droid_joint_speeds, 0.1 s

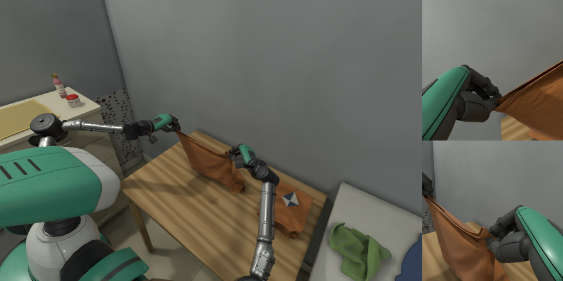R joints 102 57 -71 83 132 -45 -15, 658 -155 236, 5 69 -72, 78 43 46, 0, tips 18 50 120, 21 60 126, 4 53 124, -13 51 122, -28 53 109. L joints 137 57 -107 120 37 -55 80, 640 144 251, 61 -7 -79, -79 8 -61, 0, tips 14 -52 120, 24 -56 126, 4 -54 125, -12 -49 122, -28 -51 109. Torso joints 127. Base. Camera 114 -447 812, 63 46 -63, 60 -80 3

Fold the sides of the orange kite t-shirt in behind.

[-0.21, 0.18, 0.06, 0.28, 0.03, -0.11, -0.32, 1.00, 0.000, 0.000, 0.000, 0.000, 0.000, 0.000, 0.000, 0.000, 0.000, 0.000, 0.000, 0.000, 0.000, 0.000, 0.000, -0.07, 0.26, -0.02, 0.33, 0.11, -0.01, -0.08, 1.00, 0.000, 0.000, 0.000, 0.000, 0.000, 0.000, 0.000, 0.000, 0.000, 0.000, 0.000, 0.000, 0.000, 0.000, 0.000, 0.000, 0.000, 0.000, 0.00]
